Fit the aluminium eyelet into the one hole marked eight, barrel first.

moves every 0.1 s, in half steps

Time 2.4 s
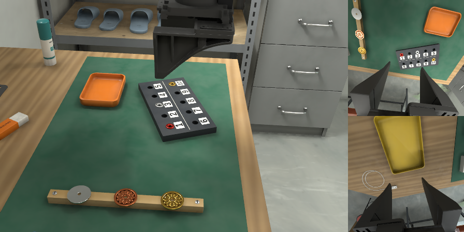C535 R490564226501600501506499600075 L498564374501600499504501600075

L500500500500500500460
L503502502501510498460
L507502504502526497464
L509506508503542495500
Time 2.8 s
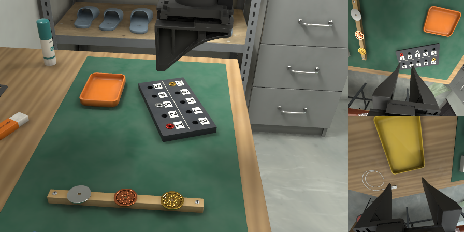C535 R490564226501600501506499600075 L498564374501600499508501600026

L510510514503554495500
L509516518503560495500
L508520520502564494500
L509524523503566492500
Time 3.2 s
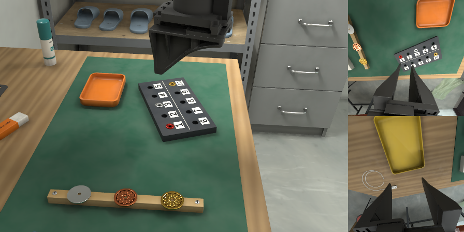C535 R490564226501600501506499600075 L498566375501600500529500596026

L509528526503566492500
L513530528503566492500
L516532530503566492500
L516532530504568493500
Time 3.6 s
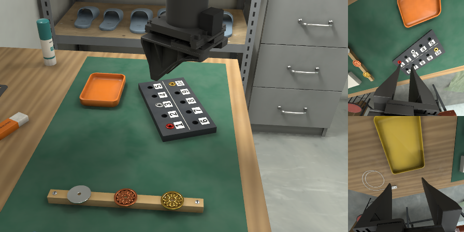C535 R490564226501600501506499600075 L497571379501600500557499582026

L514532529504568493500
L514530529504568493500
L515528527504568493500
L516528526503568495500
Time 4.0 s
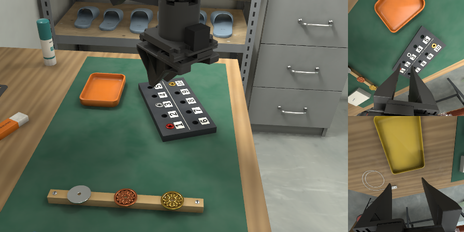C535 R490564226501600501506499600075 L497576382501600501578499563026

L516528523503568495500
L514528519503570495500
L510526517503570495500
L511522512503568495500
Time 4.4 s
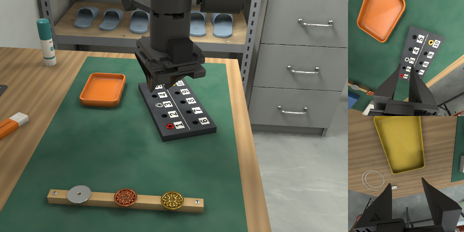C535 R490564226501600501506499600075 L496581384501600501593499537026

L513520506502564497500
L513514502502556497500
L513510502502546497500
L511506502502534497500
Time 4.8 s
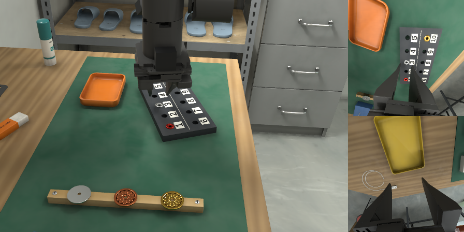C535 R490564226501600501506499600075 L496584385501600501599499514026

hold
hold
hold
hold
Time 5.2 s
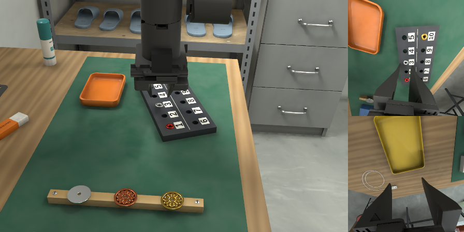C535 R490564226501600501506499600075 L497584385501600501600499508026

hold
hold
L503498502501502498500
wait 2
L504504501501500498500
L506512499501498498500
L506520499
L506524499
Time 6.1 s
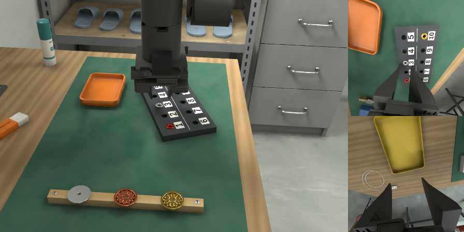C535 R490564226501600501506499600075 L497586385501600501600499507026

L504524501
L504520501
L503518502
L502516501
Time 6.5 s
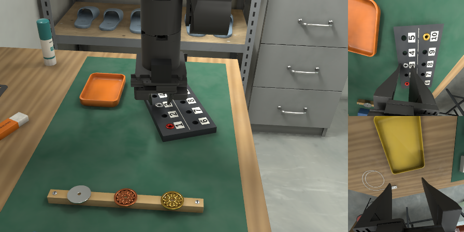C535 R490564226501600501506499600075 L497588385501600501600499507026

L502512501501498498500
L502508501
hold
hold
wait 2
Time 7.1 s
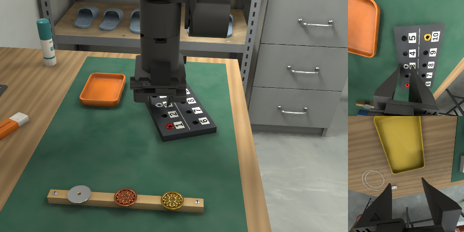C535 R490564226501600501506499600075 L496589385501600501600499507026

hold
L503504499500498500500
hold
hold
L503504499500498500493
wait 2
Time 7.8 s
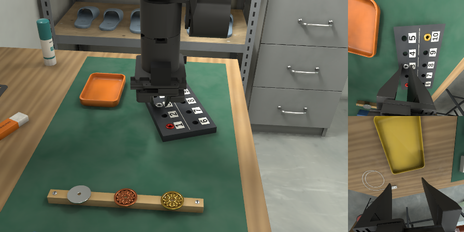C535 R490564226501600501506499600075 L496589385501600501600499508019

L502504501500498500493
hold
L501504498500498500495
L501504498
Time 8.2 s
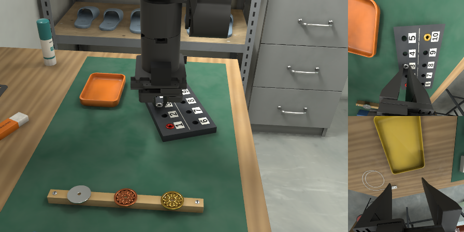C535 R490564226501600501506499600075 L496589385501600501600499508013

L501504498500498500495
L502504501500498500504
hold
hold
L501504498
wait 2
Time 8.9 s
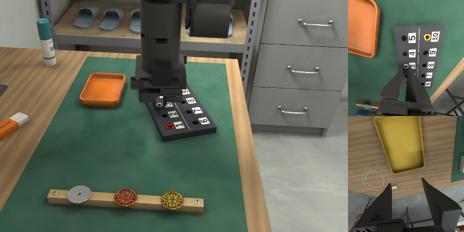C535 R490564226501600501506499600075 L496589385501600501600499508013

L497496501
L493488503501498503500
L492482502
L491476499
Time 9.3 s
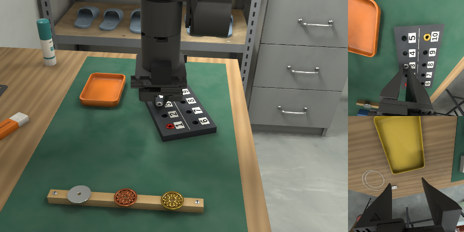C535 R490564226501600501506499600075 L496588385501600501600499508013

L487474498501498506500
L484474502500498507500
L484476506502498516500
L489478512502498523500
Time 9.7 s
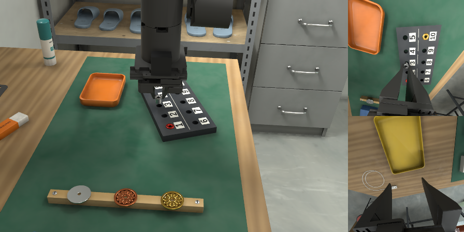C535 R490564226501600501506499600075 L496585385499600502600500508013

L504482512499498531500
L515488513498496535500
L527496513498494535500
L533504512499492531500
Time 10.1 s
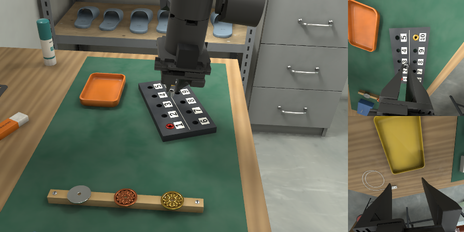C535 R490564226501600501506499600075 L503583387488599501599512511013

L530514513501494520500
L523518513503496509500
L510514509
hold
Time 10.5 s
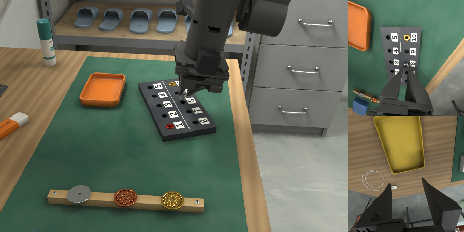C535 R490564226501600501506499600075 L507585389483598501598517513013

hold
hold
L501502503502498501500
hold
hold
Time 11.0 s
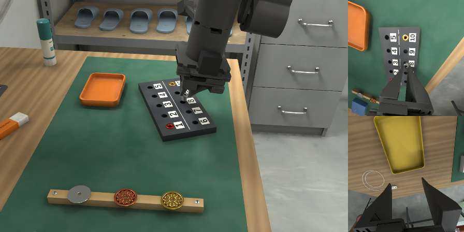C535 R490564226501600501506499600075 L507585389483599502598517513013

L498500503
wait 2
L492500497501498503500
L488502492497498505500
L491502492498498503500
L496504495497498501500
L498508496
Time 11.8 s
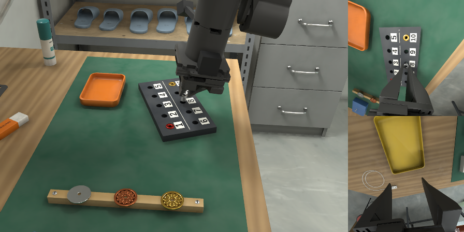C535 R490564226501600501506499600075 L507586388482598501598518512013

L501512498
L505512496
L509510497498498496500
L516510498499498494500
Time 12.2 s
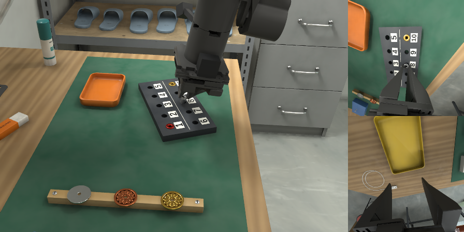C535 R490564226501600501506499600075 L507587388482598501598518512013

L520510499498498492500
L526510498500498490500
L528508497499498487500
hold
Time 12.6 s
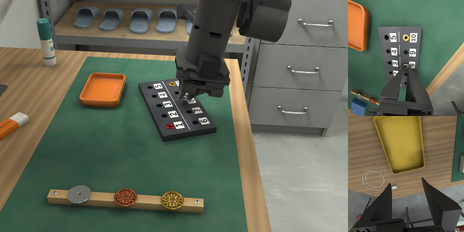C535 R490564226501600501506499600075 L507587388483599501598517513013

L526506498
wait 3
L528504497502502487500
L530502499503502481500
L532502500503502473500
L532504500502502465500
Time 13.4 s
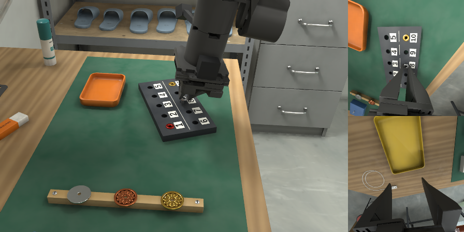C535 R490564226501600501506499600075 L507587388485599502598515513013

L528506502501502462500
L522508503500500464500
L515508503
L511508502
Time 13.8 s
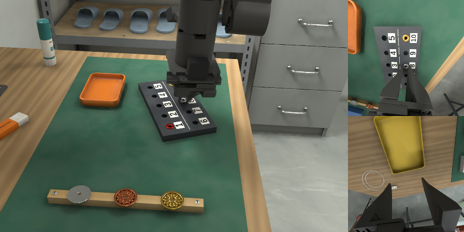C535 R490564226501600501506499600075 L507588388497600502599502513013

L507504500
L504502501
L503500502501500496500
L503500502
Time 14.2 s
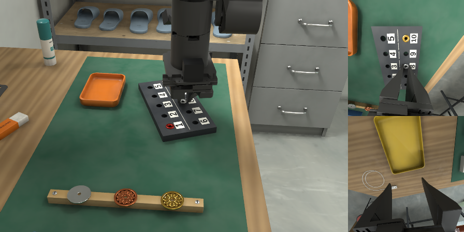C535 R490564226501600501506499600075 L507589388502600502599498512013

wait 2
L500498500500500500540
L498494499502500501540
L496494499501500503540
L494492498501500503540
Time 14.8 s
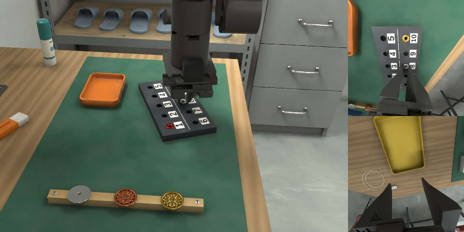C535 R490564226501600501506499600075 L507589388502600502599498513013

L487488501501500506540
L480478501500500507540
L476456500502500508523
L471436500502500508500
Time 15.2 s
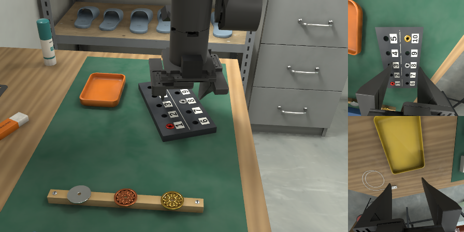C535 R490564226501600501506499600075 L506586388500600502599500512074

L467414499
L464402500
L466402501501500506500
L470414501501500503500
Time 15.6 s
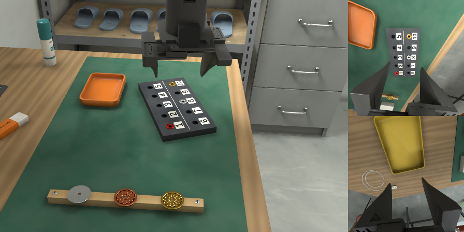C535 R490564226501600501506499600075 L504573388501600502599498512074

L477440502501500503500
L487464501502500501500
hold
hold
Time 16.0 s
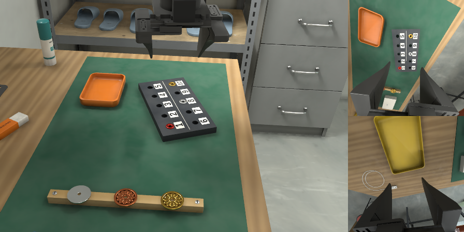C535 R490564226501600501506499600075 L503567388501600502599498512074

hold
hold
hold
hold
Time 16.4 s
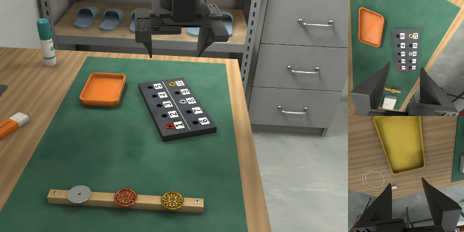C535 R490564226501600501506499600075 L502566387501600502599499512074

hold
hold
hold
hold
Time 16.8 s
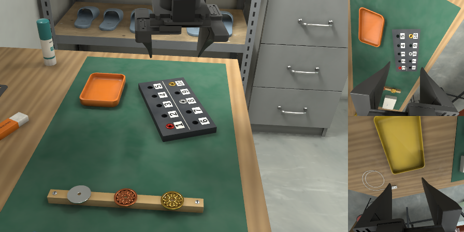C535 R490564226501600501506499600075 L502566387501600502599499512074

done
